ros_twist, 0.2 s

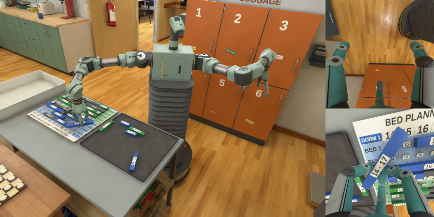R 381 -569 74, 0 0 -100, -95 -32 0, 16, tips 0 -24 147, 6 10 142, -7 10 142. L 182 581 256, 0 0 -100, 0 -100 0, 142, tips 0 82 147, 71 -41 147, -71 -41 147. Base. Camera 1407 -108 904, -83 4 -56, 1 100 6

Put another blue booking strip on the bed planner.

right_twist: {linear: {x: -0.071, y: -0.102, z: 0.001}, angular: {x: 0.01, y: 0.00, z: -1.19}}
right_gripper: {position: 0.002}
right_thumb: {thumb_x: 0.000, thumb_y: 0.000, thumb_z: 0.000}
right_index: {index_x: 0.000, index_y: 0.000, index_z: 0.000}
right_middle: {middle_x: 0.000, middle_y: 0.000, middle_z: 0.000}
left_twist: {linear: {x: 0.000, y: 0.000, z: 0.000}, angular: {x: 0.00, y: 0.00, z: 0.00}}
left_gripper: {position: 0.142}
left_thumb: {thumb_x: 0.000, thumb_y: 0.000, thumb_z: 0.000}
left_index: {index_x: 0.000, index_y: 0.000, index_z: 0.000}
left_middle: {middle_x: 0.000, middle_y: 0.000, middle_z: 0.000}
cmd_vel: {linear: {x: 0.000, y: 0.000}, angular: {z: 0.00}}
